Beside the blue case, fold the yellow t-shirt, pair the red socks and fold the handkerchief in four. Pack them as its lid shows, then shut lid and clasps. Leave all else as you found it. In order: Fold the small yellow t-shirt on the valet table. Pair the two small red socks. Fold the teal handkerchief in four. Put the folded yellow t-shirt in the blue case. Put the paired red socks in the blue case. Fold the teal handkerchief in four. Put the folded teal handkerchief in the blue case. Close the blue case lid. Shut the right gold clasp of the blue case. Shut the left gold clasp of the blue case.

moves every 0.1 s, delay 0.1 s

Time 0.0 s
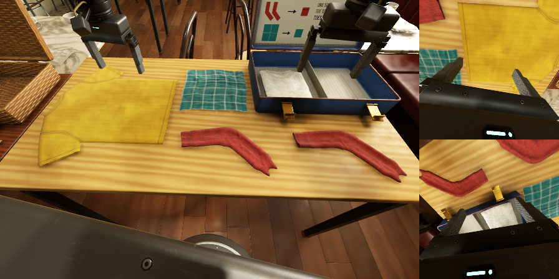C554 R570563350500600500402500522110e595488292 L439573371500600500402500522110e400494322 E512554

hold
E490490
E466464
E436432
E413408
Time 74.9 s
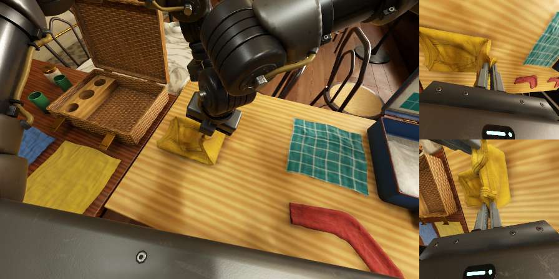C555 R500598332484592535591528468007e564506314 L509598359523596484591472468007e438515341 E510555

R517499499500505500500 L522500497500505500500 B500500525
R517500499500505500500 L522500497500505500500 B500500525
R518500498500505500500 L523500497500505499500 B500500525
R519500498500505500500 L523500496500505499500 B500500525
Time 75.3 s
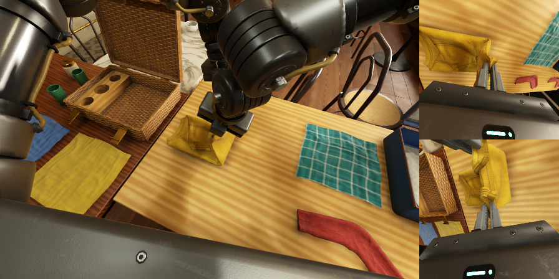C555 R506598331486592536588528462007e569505313 L517598358522596482588473462007e447516341 E510555

R519500498500505500500 L523499495500505500500 B500500525
R519500497500505500500 L524499495501505500500 B500500525
R518499497500505500500 L523499495501505500500 B500500524
R518499497500505500500e510494495 L523500494500505500500 B500500523
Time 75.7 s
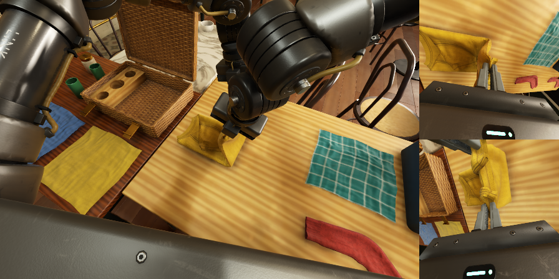C555 R514598330489592537585528456007e574504312 L527598356521596481585472456007e457516339 E510555

R518500497500505500500 L523500494500504500500 B500500523
R518500496500505500500 L522500494500504500500 B500500522
R517500496500504500500 L521500494500504500500 B500500521
R516500496500504499500 L520500494500505499500 B500500519
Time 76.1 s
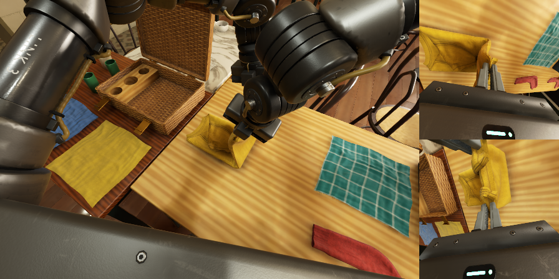C555 R522598329492592538581528449007e579502311 L537598353519596479582473450007e469517335 E510555

R515500496500504499500 L519500494500505499500 B500500518
R514500496500504500500 L517500493500504500500 B500500517
R513499496500504500500 L516500494500503500500 B500500516
R513500496500504500500 L515499494500503500500 B500500514
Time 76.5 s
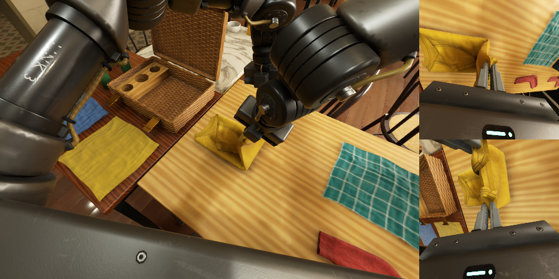C555 R528598327494592538579528445007e583502310 L544598351518596478579472445007e476518333 E510555

R511500496500503500500 L514500494500503500500 B500500512
R510500496500503500500 L513500494500503500500 B500500510
R509500497500503500500 L511500496500503500500 B500500509
R508500497 L510499496 B500500507
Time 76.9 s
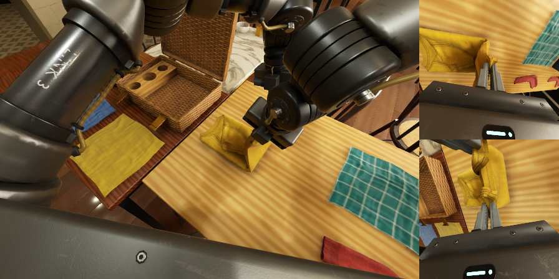C555 R532598326496592538576528442007e585501309 L550598349517596477576472442007e483519330 E510555

R507500497500501500500 L508499497500502500500 B500500505
R505500498500502500500 L506500497 B500500503
R504500499 L505500497
R503500499 L504500498500501500500
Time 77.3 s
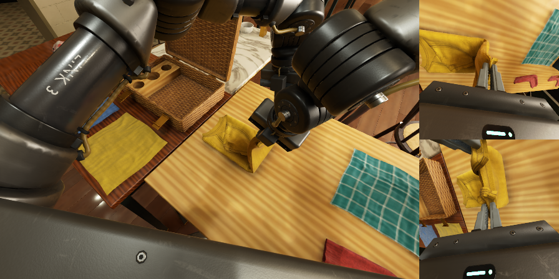C555 R535598325497592539574528439007e587501308 L554598347516596477575472439007e487519328 E510555

R502499499 L503500499
R502499499 L502500499
R501500499
hold
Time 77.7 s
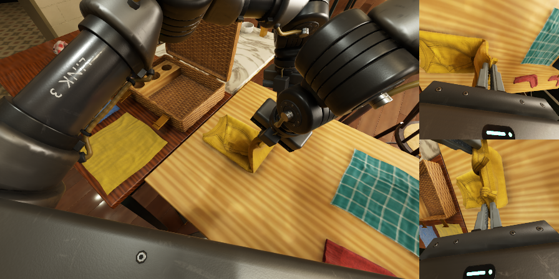C555 R536598324497592539574528439007e588501307 L555598347516596477574473439007e488519327 E510555

R499500500500501500500
hold
R500500500500500500500
hold
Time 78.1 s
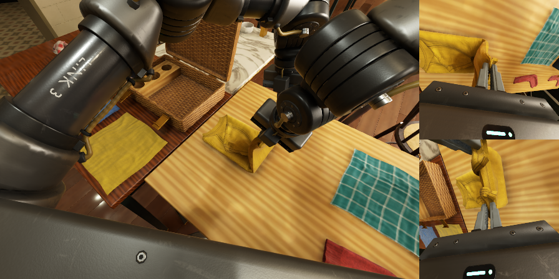C555 R536598324498592538574528438007e588501308 L555598346516596477574473439007e488519327 E510555

hold
hold
R491501506499500499500 L491500506
R482502513497499497500 L482501513501500500500
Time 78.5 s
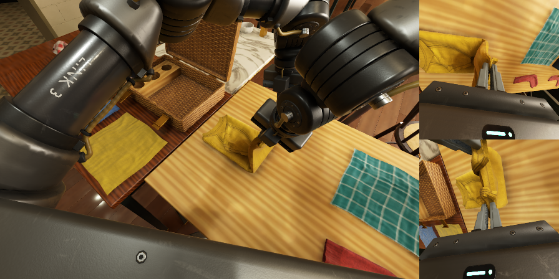C555 R537598324498592538574528438007e588501308 L555598346516596477574473439007e488519327 E510555

R477503517496499496500 L477502517
R477504517496500496500 L477504517
R479505515497500496500 L479505515
R480506514497500496500 L480506514501500501500
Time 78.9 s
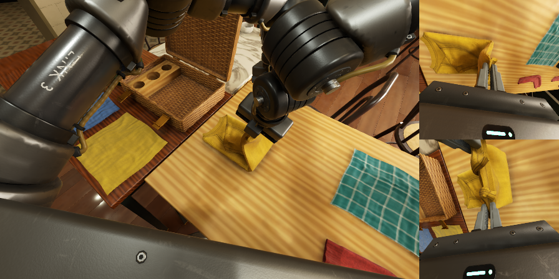C555 R529599330502594534575521438007e580503311 L547599352516596477574473439007e482519330 E510555

R480507515497500496500 L480507514
R480509515497500496500 L479509515
R480511514498500496500 L480512515500500501500
R481513513498500496500 L482514514501500501500
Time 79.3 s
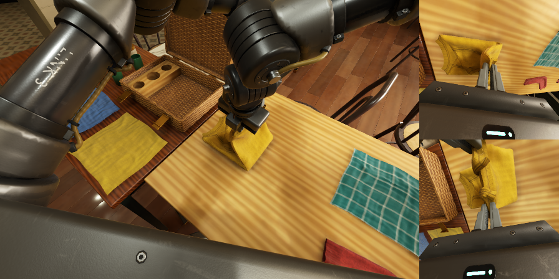C555 R520602337508595529576513437007e568507314 L539602359516596478574474438007e476520334 E510555

R483515512497500497500 L484515512501500501500
R484516511497500497500 L484516511501500501500
R485517511498500497500e474513503 L485517510501500502500
R486518510498500497500e474513502 L486518510
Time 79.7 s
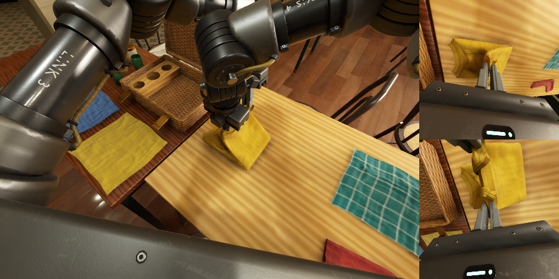C555 R513608342513596525577506436007e557513317 L531608364514597479575476438007e473523337 E510555

R488519508498500497500 L488518509501500501500
R490519508498500497500 L490519508
R492518507498500497500 L492519506501500501500
R493518506498500498500 L493518506
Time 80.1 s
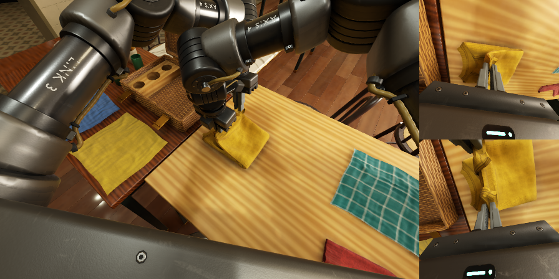C555 R508616346517596522577501436007e547519318 L526616368512597480575478438007e472527339 E510555

R494519505499500498500 L494518505
R495518504499499498500 L494518505501500500500
R495518503 L495519504
R496517503499500499500 L496518503
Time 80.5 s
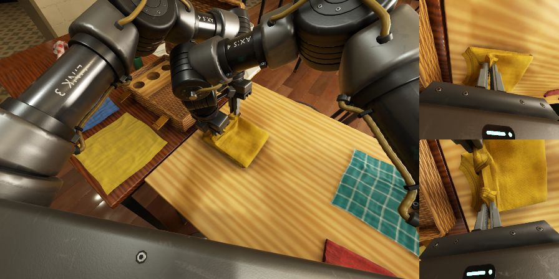C555 R505624348520596519577497436007e541526318 L524624370512597481575479438007e471532340 E510555

R498512502 L498511502
hold
hold
hold
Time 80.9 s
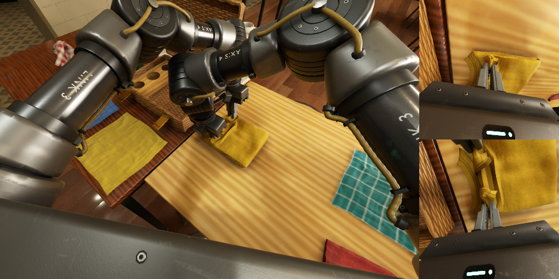C555 R504629349521596518577495436007e538530318 L523629371512598481575479438007e471536340 E510555

hold
L500500500
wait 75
R500500500501500501506 L500500500500500501505
R499500500502500502508 L500501500500500501508
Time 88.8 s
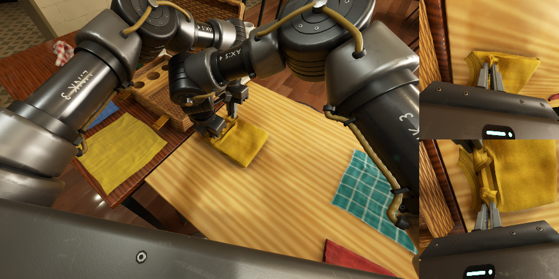C555 R504629349521596519577495436007e538530319 L523629371512598481575479438007e471536341 E510555

R499500500502500503500
R499500500502500504512 L500501500501500500508
R499500500503500504500 L500500501501500501500
R499500500503500504504 L500500501501500501505
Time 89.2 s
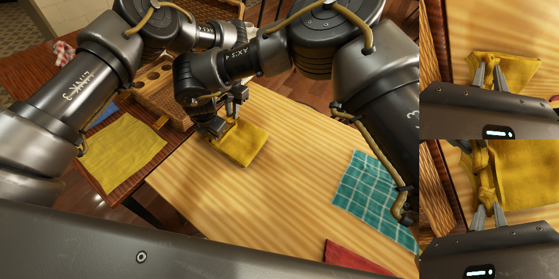C555 R504629349516596522577501436021e541529319 L523629371511598482576480437020e472536340 E510555

R499501500503500504500 L500500501
R499501501504500504503 L499500501500500501504
R499501501504500504500 L498501501501500501500
R498501501503500504500 L499502501e501505500
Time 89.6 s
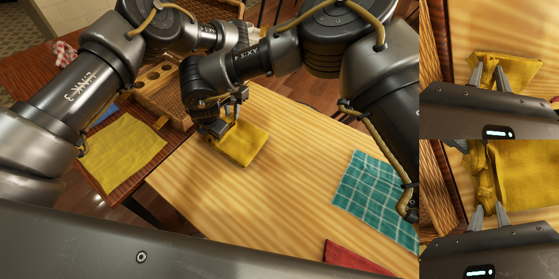C555 R503629349510596528577510437027e546529320 L522629372509598483576482437029e473536340 E510555

R498501501503500505500 L498502502501500501500e500505501
R497501501504500505503e511505503 L498502502501500501503e502504500
R497501501504500504500 L497502502501500502500e502503500
R497501502504500504500 L498502502e502504500
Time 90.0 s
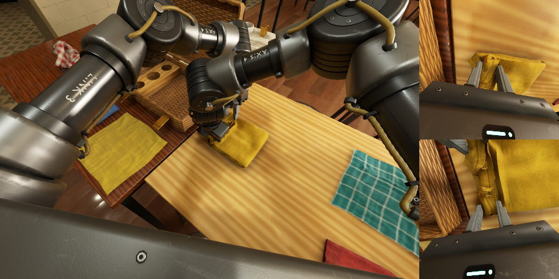C555 R502630350505595532576517437030e549530321 L521630373508598484576484437032e473537340 E510555

R497501503503500505500 L497502503501500501500e501504500
R496501503503500505500 L496501504501500501500e501505500
R495500504504500504500 L495501504501500501500e500503500
R494500504504500504500 L494502505501500501500
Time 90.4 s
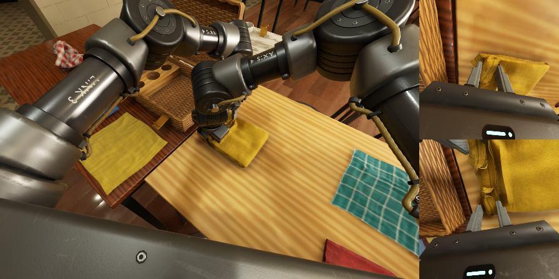C555 R501630351499593536575525438030e552532322 L520631374506599485576486437032e473539340 E510555

R493500504504500504500 L494502505501500501500
R494500505504500505500 L494501505501500501497
R494500505503500505500 L494501505501500501500
R494500505503500504500 L494501505
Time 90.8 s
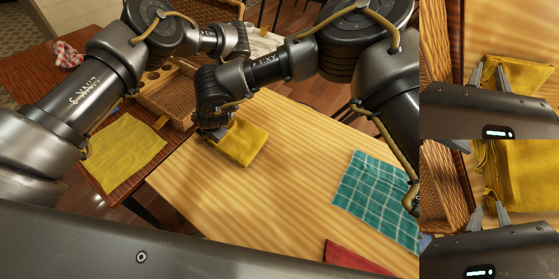C555 R499630353493591542573533440030e554533322 L518632376505599487576488437029e473540340 E510555

R493500505503500503500 L494501505501500501500
R493500504503500504497 L493501505
R493500504503500504500 L493500505
R494500505503500503500 L494500505500500501500
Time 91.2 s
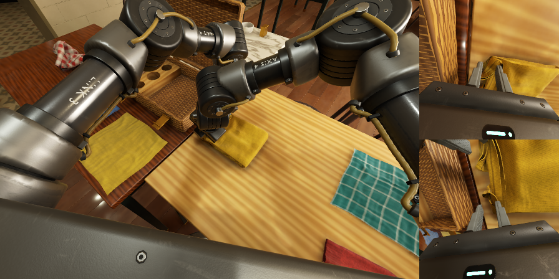C555 R496630355488588545571539441028e555534323 L515632378504599488577489437029e473540341 E510555

R494500504502500502500 L495500505
R495500503502500502500 L495499504
R496498503502500502500 L496498503
R497497502501500502500 L496496503
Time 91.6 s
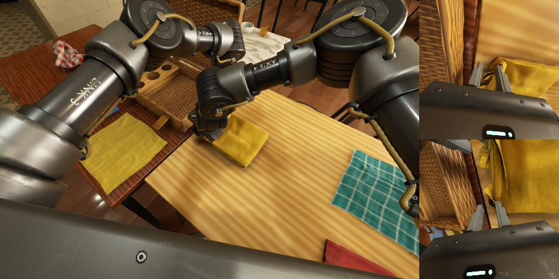C555 R493630357486586548569544443027e555536323 L513632380503599488577490436029e472540341 E510555

R497495502501500502500 L497495503
R498494501 L497493502
R498493501501500501500 L498492502
R498492501 L499491502
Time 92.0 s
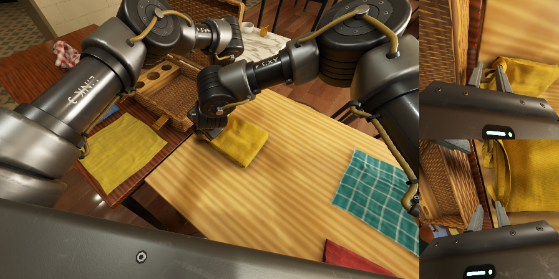C555 R492628357484586549568546443027e555535323 L511630381503599488577490437029e472539341 E510555

R500491500 L500490501
R502489498 L501488500
R505488495499500499500 L503486498
R506486492498500498503 L504484497
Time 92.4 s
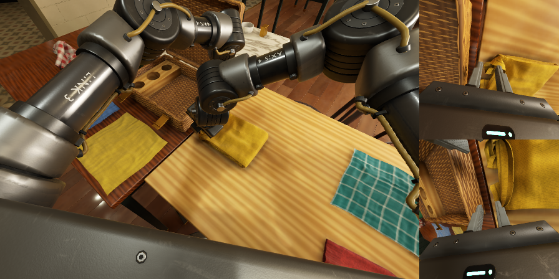C555 R493624357483585550568546443027e556533323 L512625382503599488577490437029e471536340 E510555

R508484490498500498500e502481496 L506483497
R510483488498500497500 L506482497
R512483487497500496500 L507481496
R513483486497500496500 L509481495
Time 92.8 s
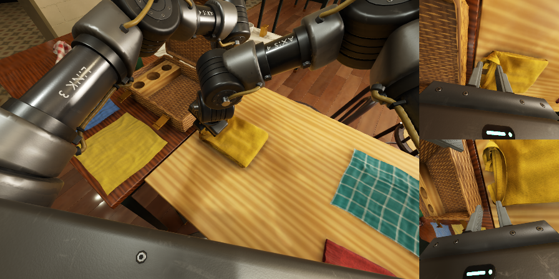C555 R496618353487587547570542442030e557526321 L514618381503599488577490437029e473532339 E510555

R516482482496500495500 L512482494
R521481478494500493500 L516480492
R526480473492500491500 L519480489501499501500
R530478469491500489500 L522478488
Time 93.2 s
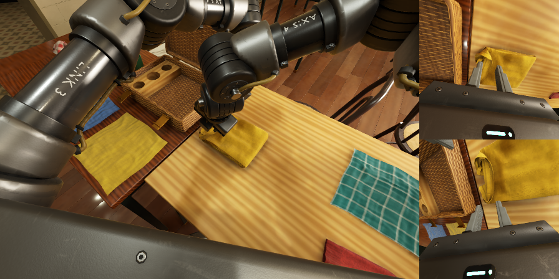C555 R503610345494591541573532440030e560517319 L519610378503599488577490437029e476527337 E510555

R533477465490500488500 L524478486
R533478465490500488500e503466483 L524479486
R522486477493500491500e499474486 L516487491
R509494490 L506495496
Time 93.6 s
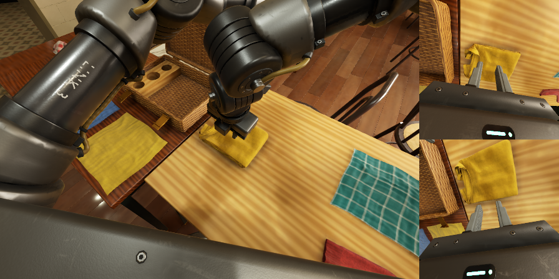C555 R516601331508595529577513437030e562506314 L529602372502599489577491437029e483523331 E510555

L500500500500500500500
hold
L500500501
hold
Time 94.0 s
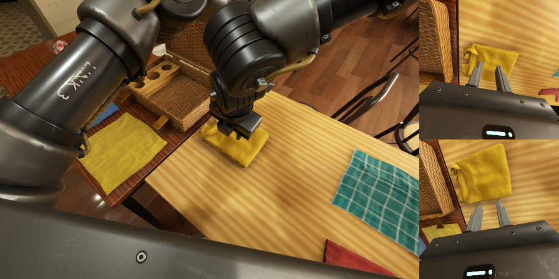C555 R517601330510596527577510437030e562502311 L529601372502599489577491437029e485522330 E510555

R506500496498501502500 L499505496501501501497
R516500490495503504500 L495516490502501501500
R524499485494505504500 L493523486503500501500
R527499484495506501500 L493525485503500502500
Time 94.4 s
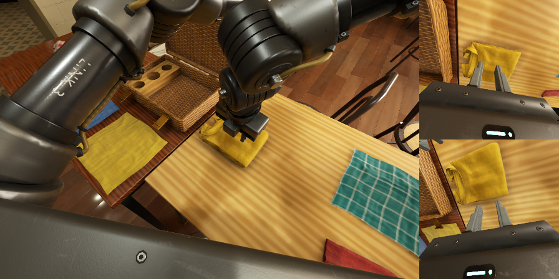C555 R521600328508597523575510434030e567503312 L528605370501600491577493436026e482522332 E510555

R525498486497507499500 L493523486503500502495
R524498487498508498500 L493523488502500503500
R524498488498508498500 L493522491502500503500
R524499489498508498500 L494523492502501503500
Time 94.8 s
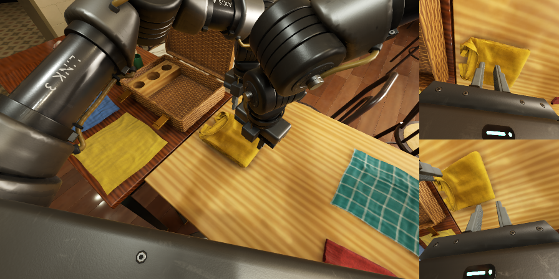C555 R532600322510598518567506426030e577502311 L525615365498600495577499436021e476525336 E510555

R525498490498509499500e515494493 L494523493503500503496
R524498491498511498500 L494522494503500503500
R523498492498511498500 L493522495503500504500
R522498494498511498500 L493520497503500504500
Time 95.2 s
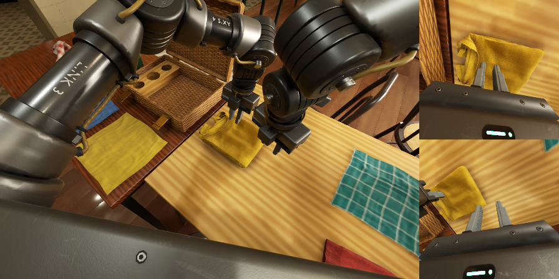C555 R542599318515598514557503418030e583500308 L523625362493600499577504436017e476529337 E510555

R522498495498511498500 L494517498503500503497
R520498495499511499500 L495512499502500503500
R517498495499510499500 L494507501502500502500
R515498496499508500500e510494492 L494504502502500502500
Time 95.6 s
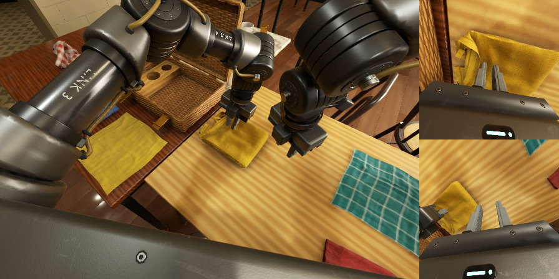C555 R550598315518598509543501410030e589500306 L520631361488599502576510436014e477533337 E510555

R514498497500508500500e508491491 L493503503
R513498497500508500500e507490490 L493502504501500501500
R512498497500507500500e506493492 L492501506
R509498498500506500500e507497495 L492501506501500501500
